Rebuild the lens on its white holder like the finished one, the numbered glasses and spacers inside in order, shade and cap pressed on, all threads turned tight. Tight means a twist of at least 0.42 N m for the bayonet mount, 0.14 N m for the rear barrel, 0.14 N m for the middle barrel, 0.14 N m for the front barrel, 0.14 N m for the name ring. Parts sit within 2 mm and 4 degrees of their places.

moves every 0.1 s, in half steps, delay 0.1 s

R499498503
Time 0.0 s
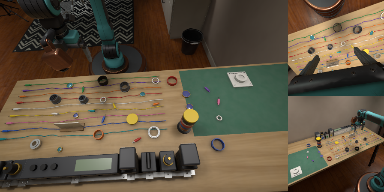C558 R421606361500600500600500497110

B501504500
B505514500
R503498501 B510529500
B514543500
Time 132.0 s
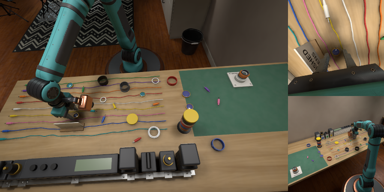C558 R399664324500600500510500600044

hold
R503498501
R505498502
hold
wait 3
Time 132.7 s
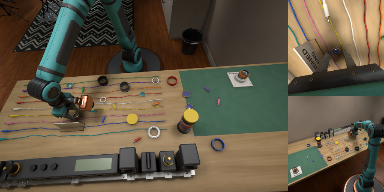C558 R400664324500600500510500600044

R503502501
R503508501
R503516501
R501520502
R501518502
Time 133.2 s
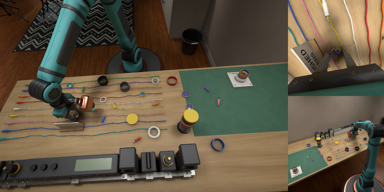C558 R400666324500600500510499600044

R501512502
hold
hold
hold
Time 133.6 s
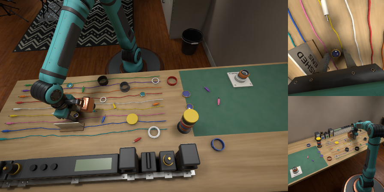C558 R400668324500600500510500600044

hold
R501498502498500501481
hold
hold
R503498501500500500500
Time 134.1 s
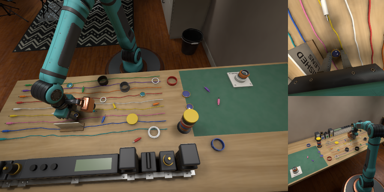C558 R400668324500600500510500600029

hold
R503498501500500500496
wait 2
R504484503
R511470503
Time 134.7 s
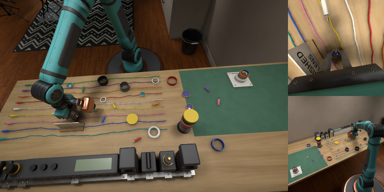C558 R400668324500600500510500600029

R529454507500498500500
R552448513500496500500
R585456523500494500500
R615466529499492498500
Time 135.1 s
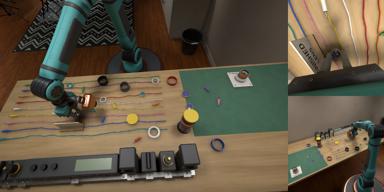C558 R404662325500600500509500600029

R639478534501490497500
R649482536501488497500
R654486537501488497500
R655486539500488496500
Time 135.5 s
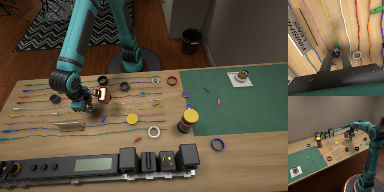C558 R424659329500600500504500600029

R657486538500488496500
R657486538500488496500
R656486536500488496500
R657486538501488497500
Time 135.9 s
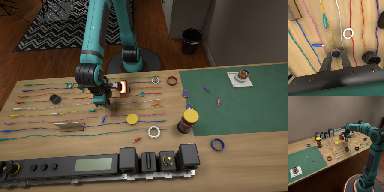C558 R448657334502600500497500600029

R657486538501488497500
R657486538501488497500
R657488538500488496500
R657486538500488496500
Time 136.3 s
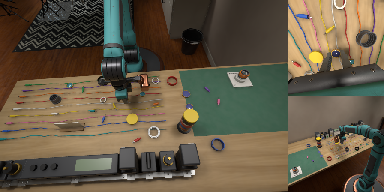C558 R471655339502600501491500600029

R657486538500488496500
R657486538500488496500
R657486538500488496500
R656486536500488496500
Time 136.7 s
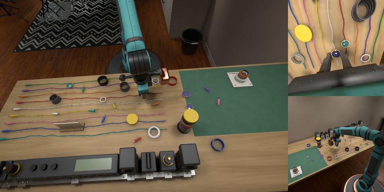C558 R495653344504600501485500599029

R656486536501488497500
R656486536501488497500
R657488538501488497500
R657488538500488496500
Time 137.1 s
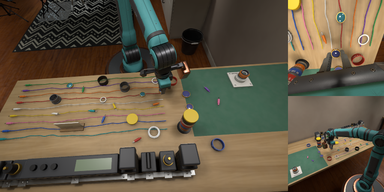C558 R519652349504600501479500598029

R657488538502488495500
R657486538502488495500
R657486538503490496500
R656486536501490497500
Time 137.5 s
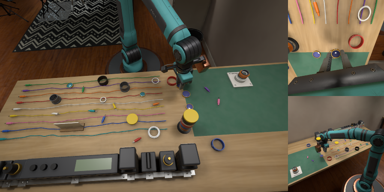C558 R542650355506600502473500596029

R656486536501488497500
R656486536500488496500
R657486538500488496500
R657486538501488497500
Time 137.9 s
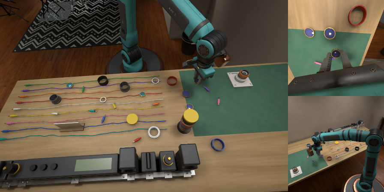C558 R569648360507600502466500594029

R657486538503488496500
R656488536503488496500
R656486536503488496500
R654486537501488497500
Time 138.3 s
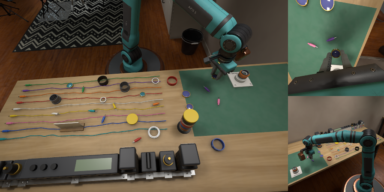C558 R589647365507600503461500592029

R655486539501488497500
R654488537501488497500
R649490536501490497500
R639492534501490497500
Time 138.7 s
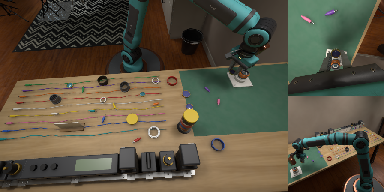C558 R613645370508600504456500590029

R615502529501492497500
R590514524501494497500
R559522516501496497500
R533526510
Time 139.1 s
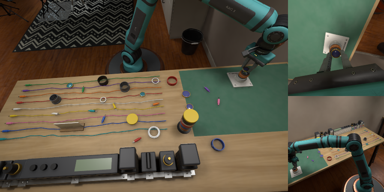C558 R631646374508600505452500588029

R514516506
hold
hold
hold
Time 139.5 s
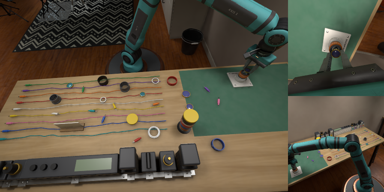C558 R634649375509599505451500587029

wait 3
R496498502
R496496500
hold
R496496502
hold
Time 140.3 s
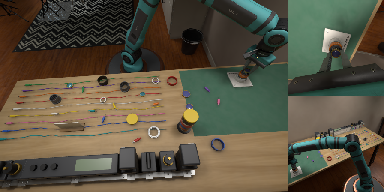C558 R634649374509599505451500587029

hold
R498498501
R498502501
R498506501
R499508503
R496508502
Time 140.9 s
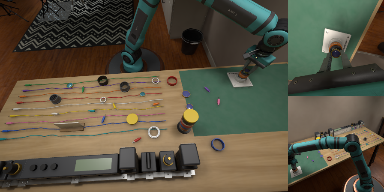C558 R634650374509599505451500587029

hold
R493502499
R496502500498500501500
R496502500496500505500
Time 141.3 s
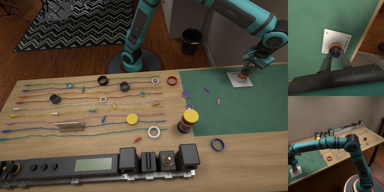C558 R633651374509599505451500587029

R498502501495500507500
R499502503492500511500
R499502503491500514500
R499502503493500513500
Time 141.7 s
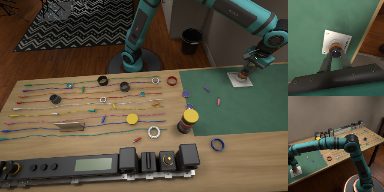C558 R633651374505600503451500587029

hold
hold
hold
R498494501498500501500
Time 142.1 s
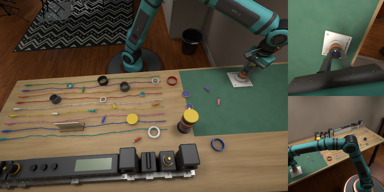C558 R633652374500600500451500587029

hold
hold
hold
R498498501500500500510
R498498501500500500509
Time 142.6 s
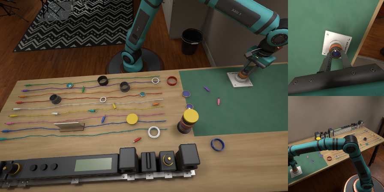C558 R633652374500600500451500587029

hold
R497496504
R497496504
hold
hold
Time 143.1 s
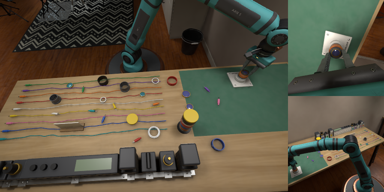C558 R633652374500600500451500587038

hold
R496482502500500500523
R494466501
R479448500
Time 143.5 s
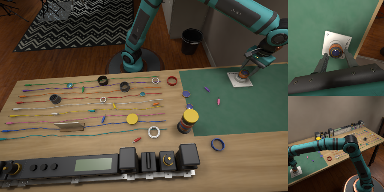C558 R633651374500600500451500587060

R462442498
R433450493
R404466490
R376482489500498500500
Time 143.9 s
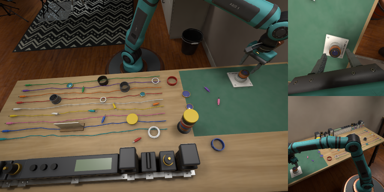C558 R627644374500600500451500587061

R357492488
R347498487
R342502485
R342502485
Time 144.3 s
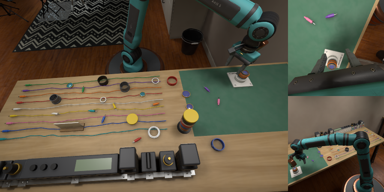C558 R606643372500600500451500587061

R340504486
R342502485
R340504486500498500500
R340504486
